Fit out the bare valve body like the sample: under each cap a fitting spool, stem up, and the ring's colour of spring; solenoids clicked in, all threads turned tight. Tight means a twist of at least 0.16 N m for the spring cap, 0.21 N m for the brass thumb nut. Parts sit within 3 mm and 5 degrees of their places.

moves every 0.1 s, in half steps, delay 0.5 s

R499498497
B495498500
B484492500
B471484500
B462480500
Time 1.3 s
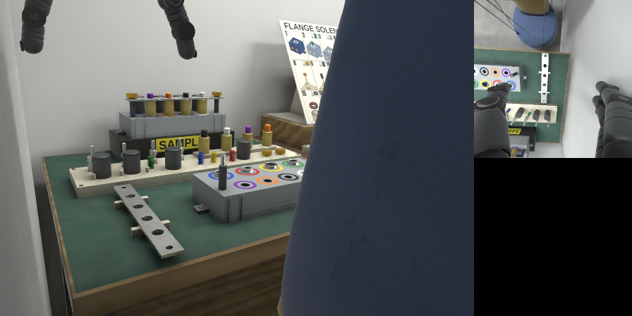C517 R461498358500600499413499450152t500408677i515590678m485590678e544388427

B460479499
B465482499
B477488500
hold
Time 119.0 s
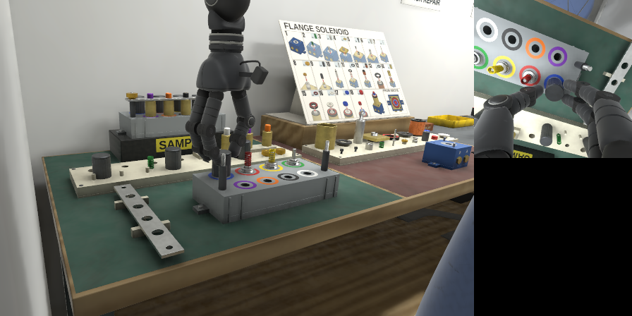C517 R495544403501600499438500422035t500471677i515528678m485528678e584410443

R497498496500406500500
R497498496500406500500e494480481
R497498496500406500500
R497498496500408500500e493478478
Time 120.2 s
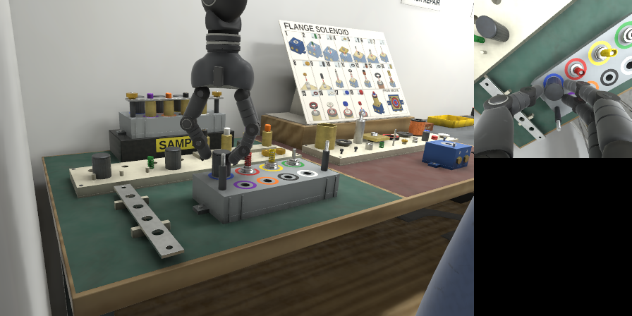C517 R493544403500600500600500494035t500471677i515528678m485528678e579394429

R501498498499404502500e493480474
R502498496500404500500
R502498496500402500500
R501498498500402500500e488482471
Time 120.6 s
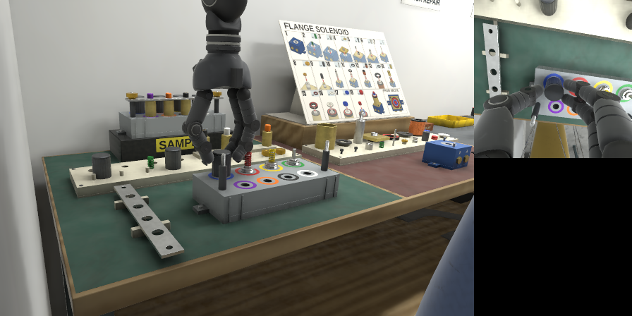C517 R493545402500600500576500565035t500471677i515528678m485528678e577388423

R501498498500414500500
R502498496500428500500
R501498498500454500500e494492486
hold
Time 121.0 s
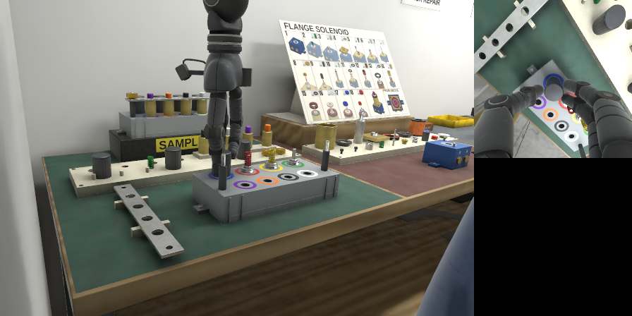C517 R494544402500600500511500599035t500471677i515528678m485528678e575383416

R499498497
hold
R499498497500500500500t500503500i500498500m500497500
Rt500505500i500495500m500495500
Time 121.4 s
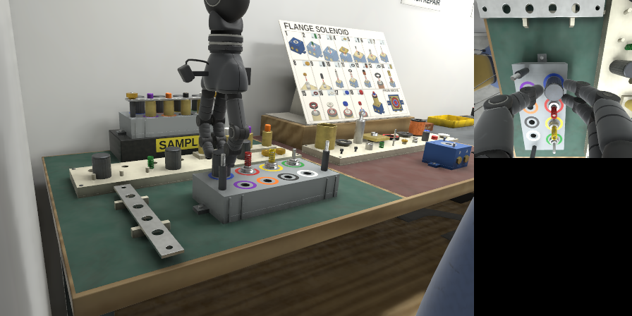C517 R494544402500600500452500588035t500471677i515528678m485528678e573379410

R499498497500504500500t500505500m500495500
R499498497500506500500t500501500i500495500m500495500
R499498497500508500500t500503499i500499500m500499500
R499498497500516500500t500508497i500495498m500495498
R499498497500528500500t500514495i500492497m500491497
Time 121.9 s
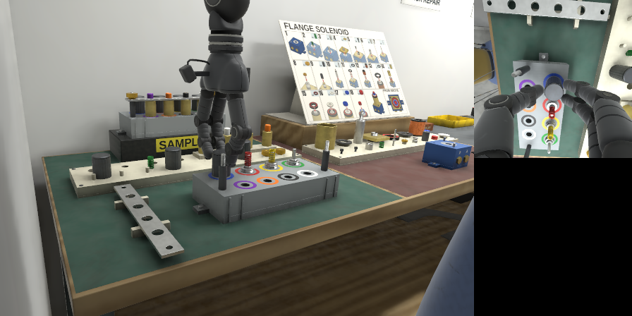C517 R494544402500600500449500586032t500472677i515527678m485527678e573378408

R497498496500554500500t500516494i500489496m500489496
R497496496501580498500e504518527
R496496498501592498500t500515495
R496496498502596501500e508524533
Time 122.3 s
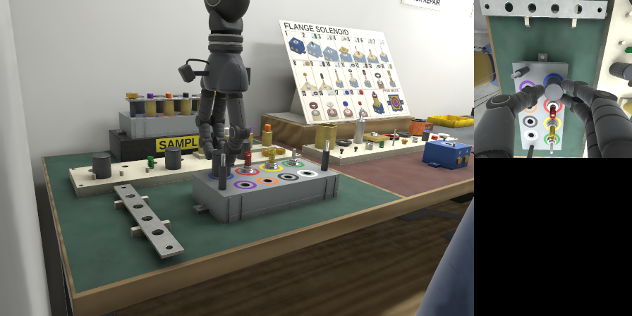C517 R494544402500600499454500589028t500473677i515525678m485524679e573378409

R496496498502596501500
R496496498500596500500e509526531
R496496498500596500500
R498496499501596498500
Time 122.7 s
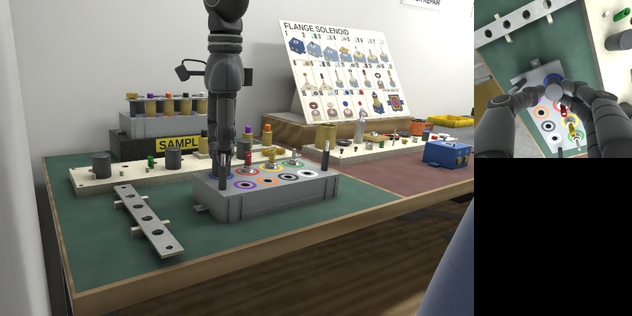C517 R494545402500600499500501600025t500475676i515524678m485522678e574381413

R498496499501596498500e508526529
R498496499502596501500
R500496500502596501500
R500494500500596500500e507526526
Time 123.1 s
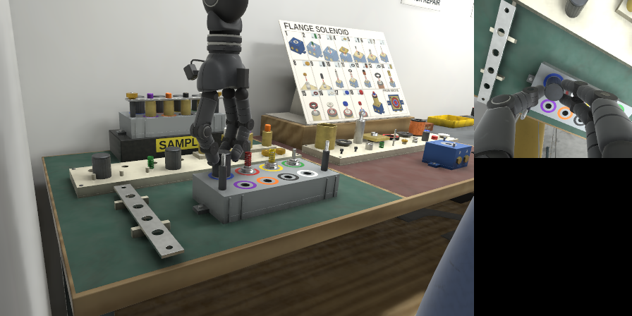C517 R493545402500600499568501574025t500475676i515524678m485523678e576386420

R500496500501596498500
R501494498501594498500
R503494499500594500500e509524522
R503494499500596500500
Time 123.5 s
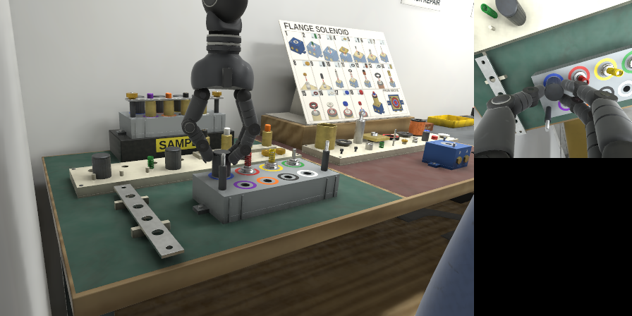C517 R493545402500600499600500508025t500475676i515524678m485523678e579392427

R503494499501596498500
R504494497501596498500e505526521
R504494497501596498500
R504494497501596498500e506524519
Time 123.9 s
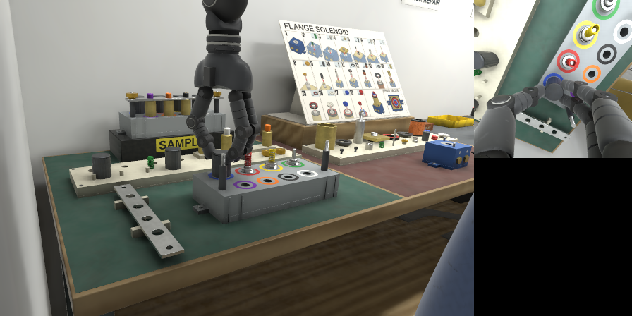C517 R493545403500600499579500439025t500475676i515524678m485522678e581398433

R505494496500594500500
R505494496500594500500e508526520
R505494496501596498500
R503494495501596498500e500522513
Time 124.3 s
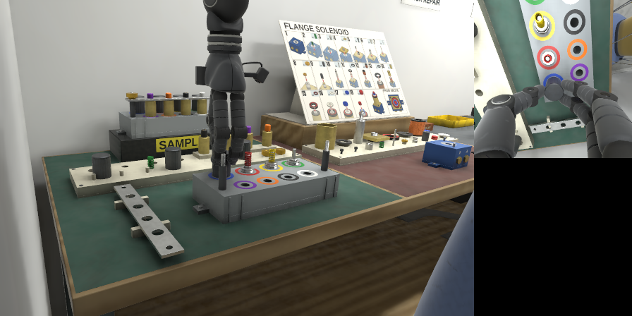C517 R494545403500600499517499402025t500475676i515524678m485523678e582403437

R503494495500596500500
R501494494500596500500e505524516
R501494494500596500500
R499494493500594500500e502524514
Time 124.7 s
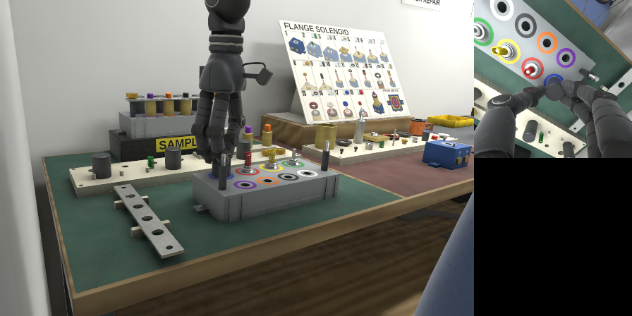C517 R494545403500600499447499415025t500476676i515524678m485523678e584409442

R498494495500594500500
R498494495500590500500e499524511
R496494495500560500500
R497494496
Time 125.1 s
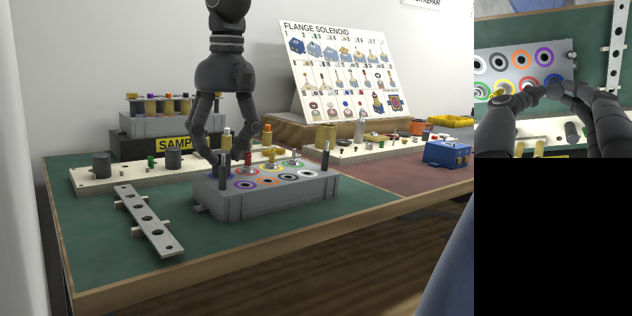C517 R495545403500600500404500474025t500476676i515525678m485523678e585414445

hold
hold
R497494496500500500500t500508497i500494498m500494498
Rt500501500i500499500m500499500
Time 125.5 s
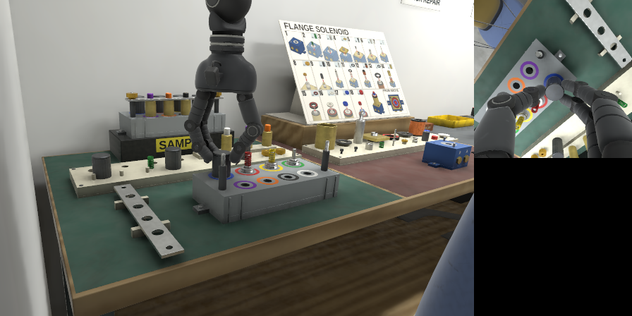C517 R495545403500600500408500540025t500476676i515524678m485523678e585419448

Rt500499500i500501500m500501500
Rt500498500i500503500m500503500
Rt500498500i500504500m500504500
hold
Rt500499499i500501500
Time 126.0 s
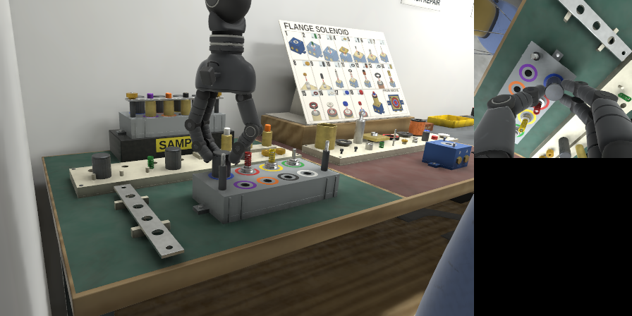C517 R495545403500600499410500544026t500475677i515524678m485523678e585420448

hold
R501498498500488500500
R501498498500466500500t500499500
R501498498501442498500e499486493
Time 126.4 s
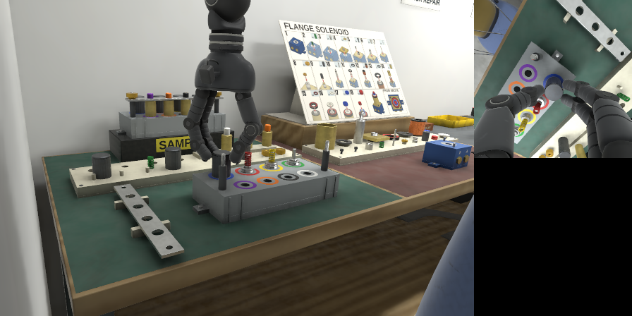C517 R494545402500600499410500544032t500472677i515527678m485526678e585420448

R501498498501422498500
R499498497500410500500e501478489
R499498497500406500500
R501498498500404500500e499478488
R498498499500404500500
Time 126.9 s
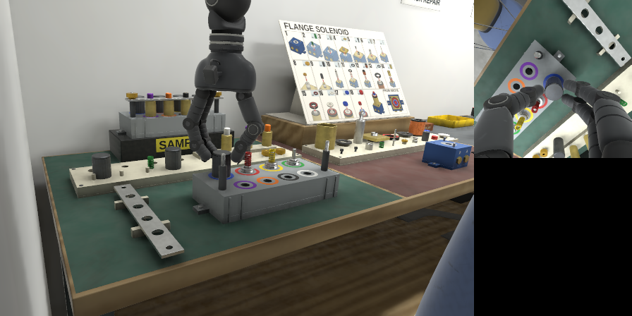C517 R494545403500600499406500533034t500471676i515528678m485528678e585419448

R498496499500406500500e499480488
R498498499500406500500e498478486
R498498499500404500500
R497496496500406500500e497480485
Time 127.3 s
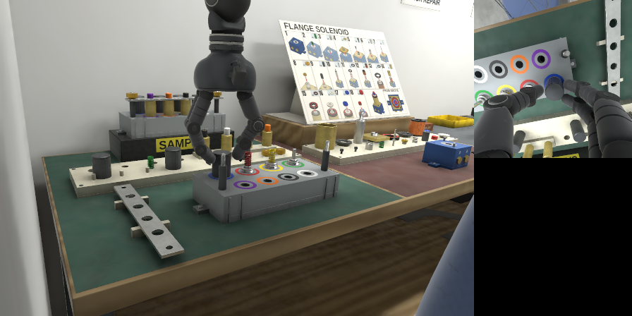C517 R495545403500600499405500468034t500471676i515528678m485528678e584414445

R497498496500406500500
R496498498500406500500e495478484
R496498498500406500500
R497498496500406500500e494476481
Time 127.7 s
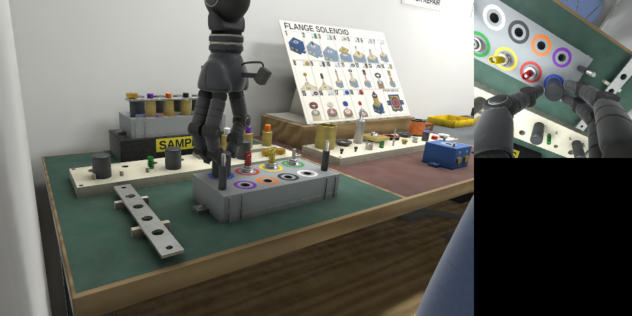C517 R494545403500600499451500413034t500471676i515528678m485528678e583409442

R498498495500408500500
R500498496500418500500e495480484
R499498497499432502500
R498496499499460502500
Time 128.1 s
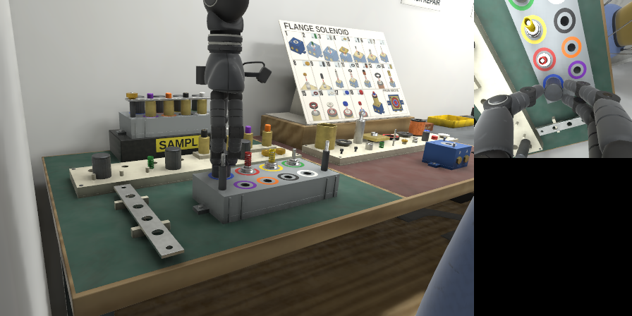C517 R494545403500600499522499403034t500471676i515528678m485528678e582403437

R499498497500486500500
hold
hold
R499498497500502500500t500503500i500496500m500495500
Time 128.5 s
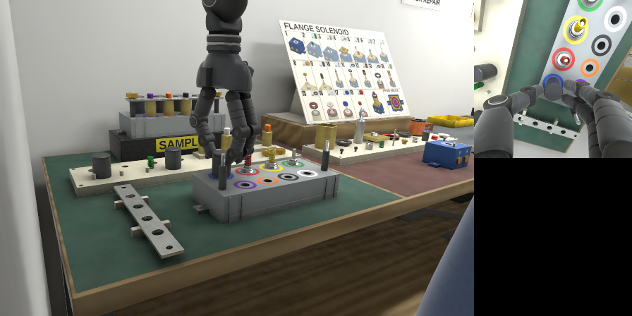C517 R494545403501600500579499439034t500471676i515528678m485528678e580398433

R499498497500504500500t500504500i500495500
R499496497500508500500t500504500i500495500m500495500
R499498497500510500500t500499500i500495500m500494500
R499498497500518500500t500503499i500498499m500497499
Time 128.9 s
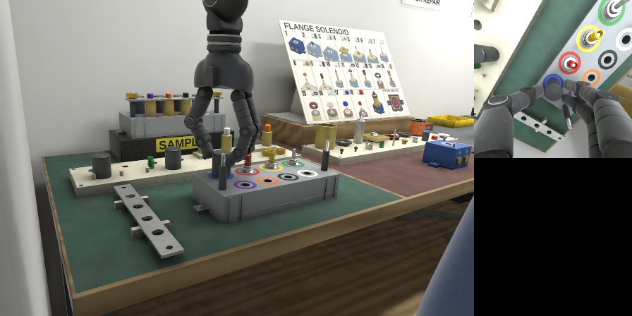C517 R494545403500600499589500455034t500471676i515528678m485528678e580397432

R501498498500532500500t500511496i500493497m500492497e502506505
R500498500502560501500t500519493i500488495m500487494
R501496498503584499500t500521492i500486495m500485494
R503496499501592498500e505526521
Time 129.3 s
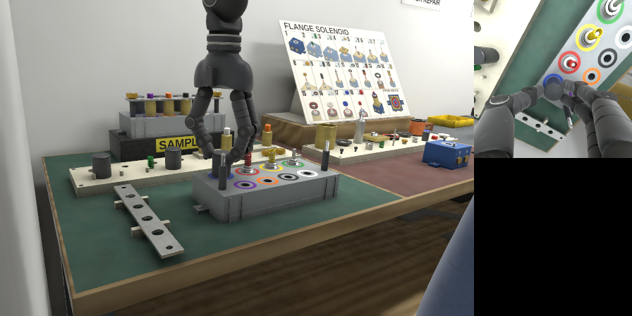C517 R493545403500600499587499452029t500473677i515525678m485524679e581397432

R503496499500594500500
R504496497500594500500t500519493i500486495e509528522
R504496497500594500500
R504496497501594498500e505526521
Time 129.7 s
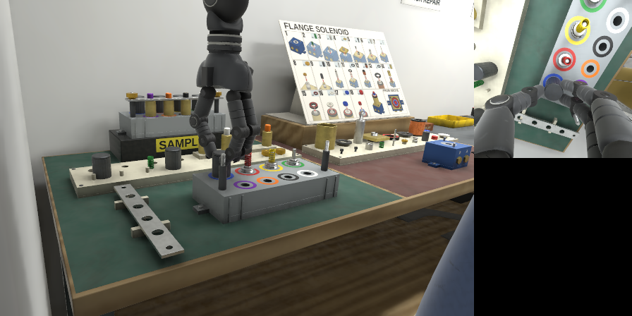C517 R493545403500600499571500429026t500474676i515523677m485522678e581399434

R504494497501592498500
R502496496501592498500e504524518
R503496495500592500500
R503494495500588500500e504522513
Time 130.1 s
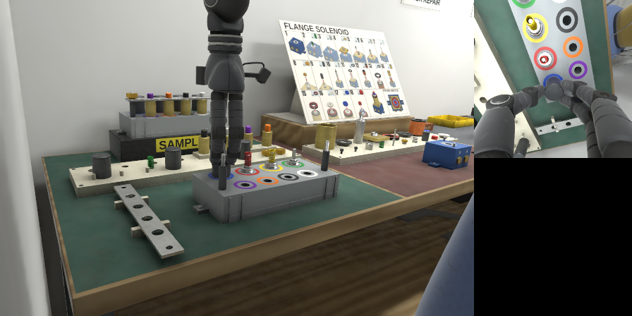C517 R494545403500600499507499400025t500475676i515523677m485522678e583405439

R502494496500566500500
R500496496501544498500
R499498497500500500500m500481494
hold
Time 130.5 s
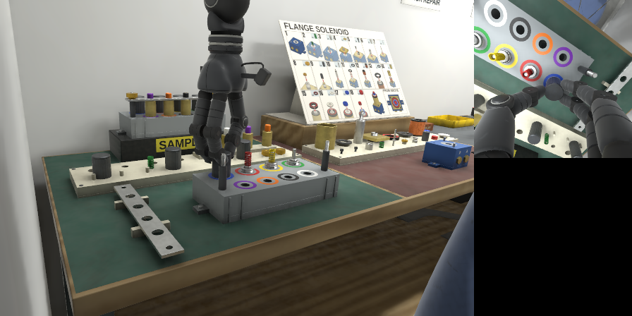C517 R494545403500600499439499421025t500475676i515523677m485522678e584410443

hold
hold
hold
hold
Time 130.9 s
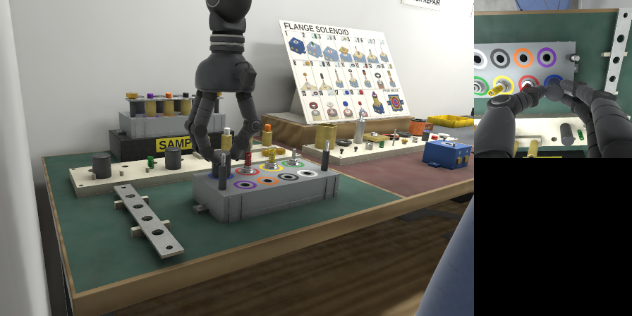C517 R495545403500600499408500460024t500476676i515522677m485524678e584414445

R499498497500504500500
R499500497500510500500
R499500497500512500500t500515494i500489496m500483494
R499498497500512500500t500512495i500491497m500485495
R499498497500508500500t500514495i500490497m500484495
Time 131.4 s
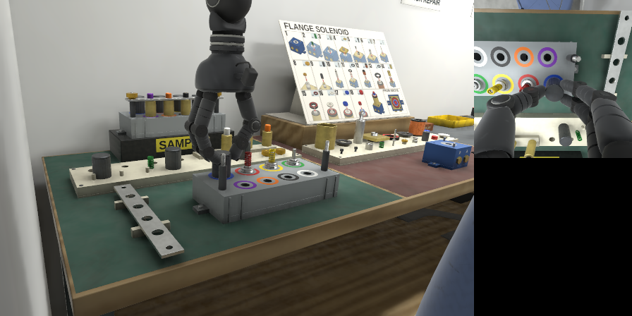C517 R495545403500600499411499455024t500476676i515522677m485524678e585414445

Rt500517494i500488496m500482494
Rt500518493
hold
Rt500514495i500491497m500486495
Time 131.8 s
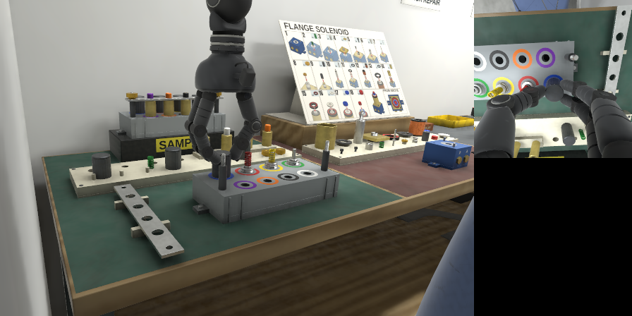C517 R495545403500600499408499461024t500476676i515522677m485524678e585415446

Rt500505499i500497499m500495499
Rt500499500i500501500m500501500
Rt500498500i500502500m500502500
Rt500497500i500503500m500503500
Rt500497500i500503500
hold
Rt500500499
R499494497t500501500
R499478497t500500501i500502500m500501500e504486493
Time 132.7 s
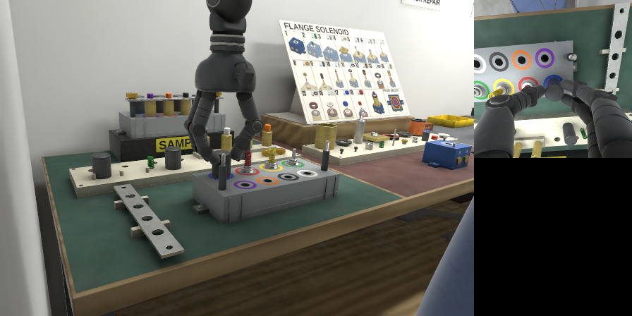C517 R495545402499600499407499463029t500474676i515523677m485526678e585415446

R496464500501502498500t500499501
R478462511501514498500t500498501
R455470526500528500500i500502500
R431482543500542500500e468510492
R415492555502556501500t500499500e451520490
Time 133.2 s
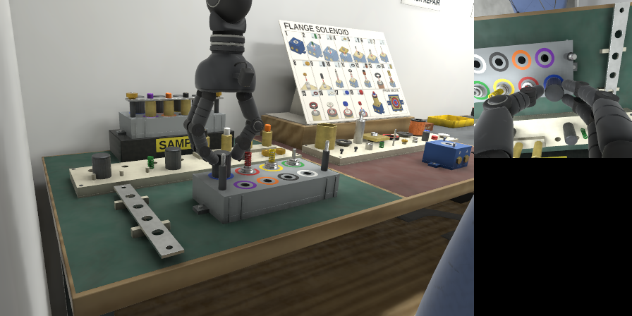C517 R495545403499600499407499463032t500472675i515526678m485528678e585415446

R406496560503562499500e442530490
R405502561502562501500e436536489
R409514559502562501500e435544491
R416524554502562501500e435550491
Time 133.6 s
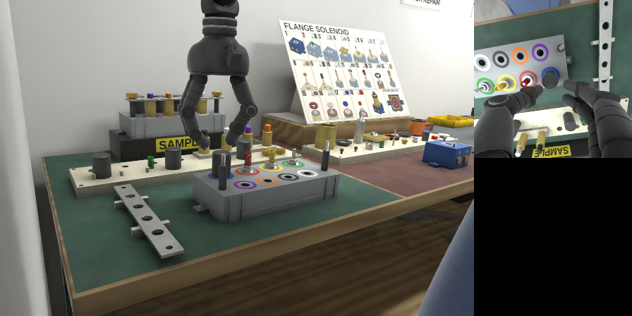C517 R490537406500600499404500474035t500471677i515528678m485529678e584412444

R437542539504556502500
R458550525504546502500
R481542510504528502500
R495528502504512502500
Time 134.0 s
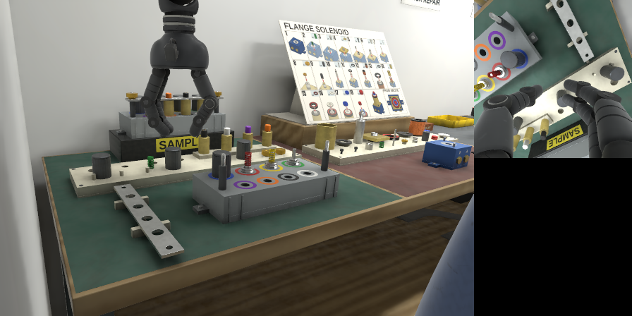C517 R470537420501600499402501518037t500470677i515529678m485529678e572417441

R500512496
hold
hold
hold
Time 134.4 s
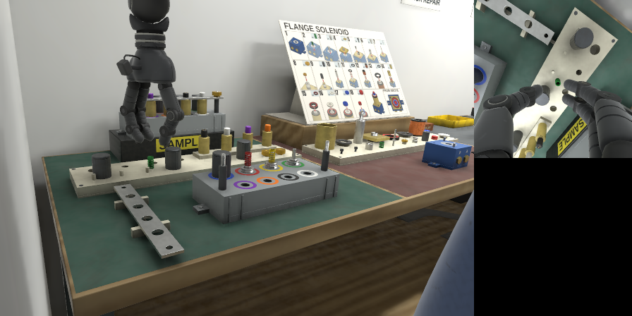C517 R456546430501600499418501557037t500470677i515529678m485529678e560428440

hold
Rt500509500i500493501m500491500
Rt500511500i500489501m500489500
R499498497t500504499i500497500m500498499
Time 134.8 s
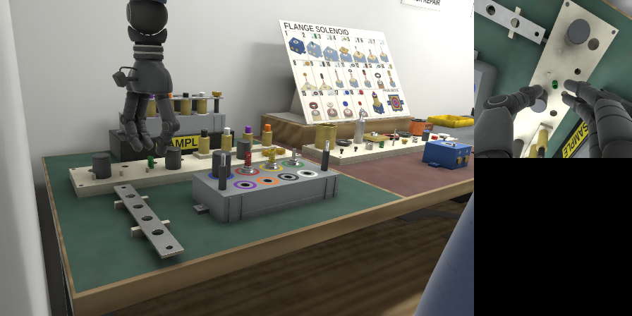C517 R456550430500600500421500562037t500470677i515529678m485529678e559432441

Rt500506498i500495498m500494498
Rt500503500i500496500m500497500
Rt500507499i500493499m500494499
Rt500512496i500489497m500490497
Rt500500501i500499500m500499500
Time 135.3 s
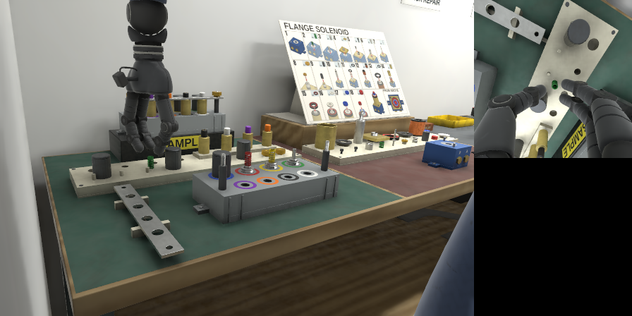C517 R455550430500600500421500562021t500478677i515522679m485521679e559432441

Rt500496502
hold
Rt500497501
R499500497
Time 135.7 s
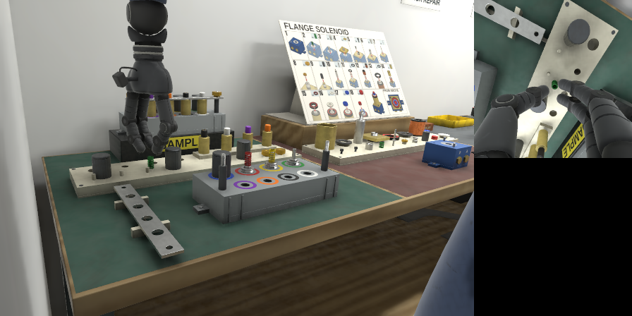C517 R455550430500600500421500562012t500483676i515517678m485518677e559432441

R499506497
R499516497
R499524497
R499528497
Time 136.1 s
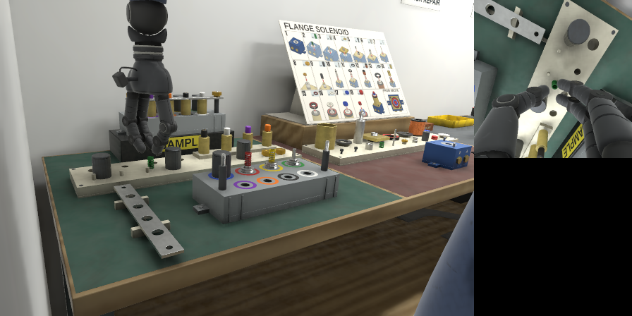C517 R455550430500600500421500562013t500481677i515517678m485517678e559432441

R499524497
R501518498e495512502
R501508498
R500500496
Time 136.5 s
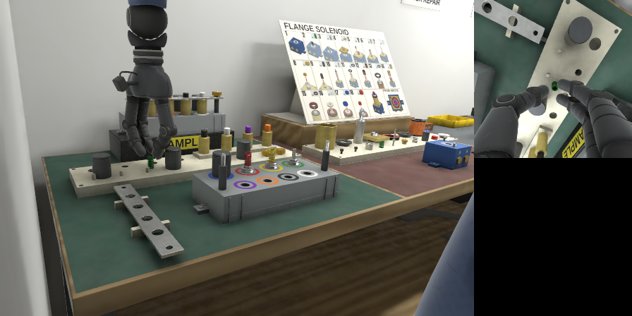C517 R455553430500600500421500562013t500481677i515517678m485517678e559433442

hold
hold
hold
Rt500505500i500496500m500496500
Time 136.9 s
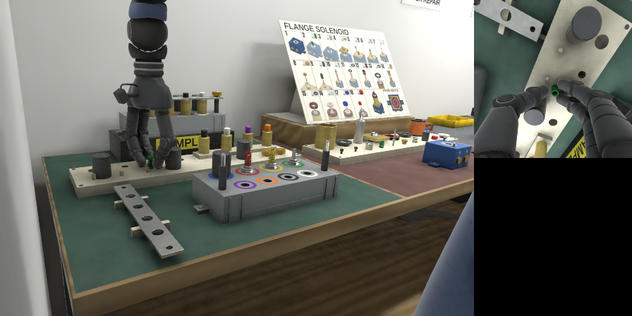C517 R455558431500600500421500562013t500481677i515517678m485517678e558436442

hold
Rt500505500i500496500m500496500
Rt500505500i500495500m500496500
Rt500505500m500496500
Rt500505500i500495500m500496500
Rt500500499i500501500m500495500
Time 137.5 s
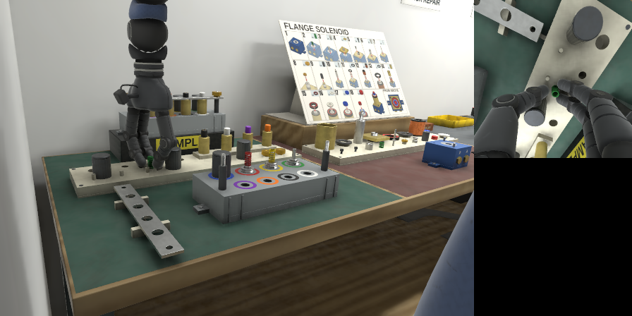C517 R455558430500600500421500562012t500482677i515517678m485517678e558436442

Rt500502499i500499500m500499500
Rt500505498i500497499m500497499
hold
Rm500498499
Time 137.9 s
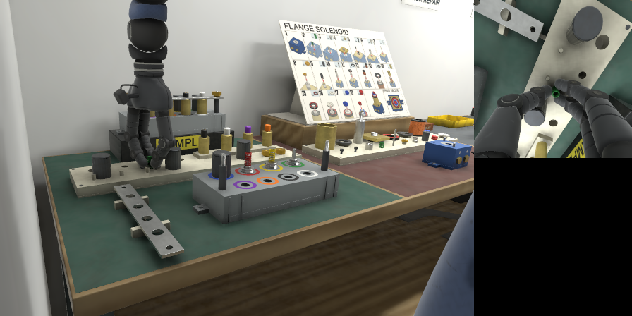C517 R455558430500600500421500562002t500488677i515512678m485512678e558436442

hold
hold
Rt500503499
hold
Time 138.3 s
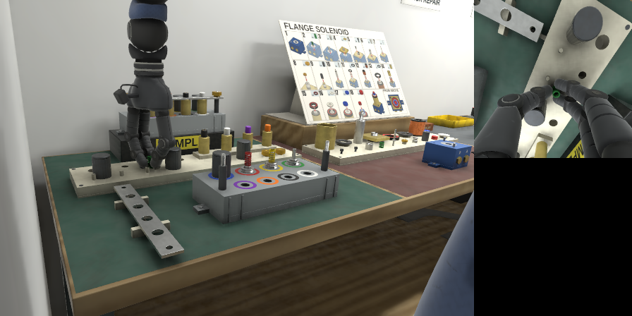C517 R455558430500600500421500562000t500489677i515512678m485511679e558436442

hold
R499496497
Ri500498499
hold
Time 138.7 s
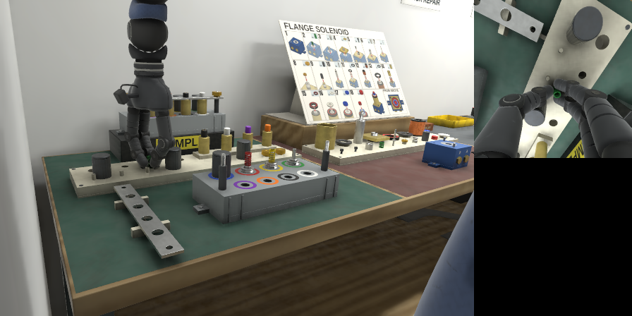C517 R455558430500600500421500562000t500490677i515510678m485512679e558436442

hold
R502486496t500504498
R502464496
R511436497500498500500
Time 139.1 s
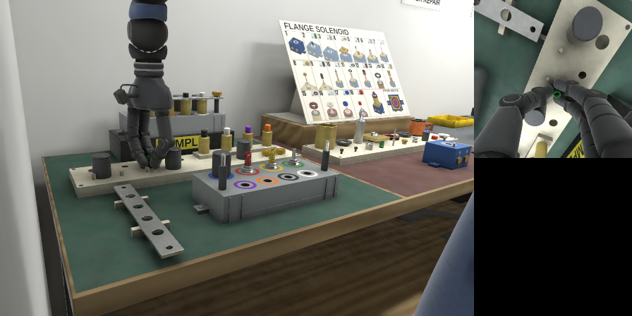C517 R455558430500600500421500562000t500490677i515510678m485511679e558436442

R529414497500494500500e537446499
R558412496500490500500e562440507
R587434493500486500500e583454522
R607462494500484500500e598468533
